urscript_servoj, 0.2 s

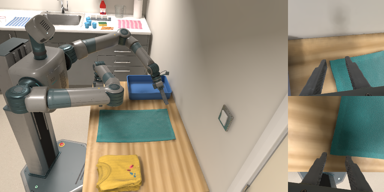R joints 87 -19 -95 107 -89 99 110, 310 169 850, 6 -22 -97, 27 -93 22, 48. L joints 102 50 -123 93 88 -31 62, 755 303 846, 50 -31 -81, 16 -89 44, 48. Torso joints 631. Base. Camera 704 -914 1798, -7 79 -61, 98 16 8
servoj([1.5237, -0.3371, -1.6586, 1.8681, -1.5601, 1.7278, 1.9272]) # right
rq_move(160) # right
servoj([1.7797, 0.8785, -2.1430, 1.6283, 1.5313, -0.5358, 1.0784]) # left
rq_move(160) # left
set_torso([0.631])
set_base([0.000, 0.000, 0.0000])

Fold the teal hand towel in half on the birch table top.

servoj([1.5367, -0.2647, -1.6025, 1.9468, -1.5640, 1.7017, 1.9296]) # right
servoj([1.8462, 0.8344, -2.1613, 1.6508, 1.4851, -0.6477, 1.1692]) # left
set_base([0.000, 0.000, 0.0001])
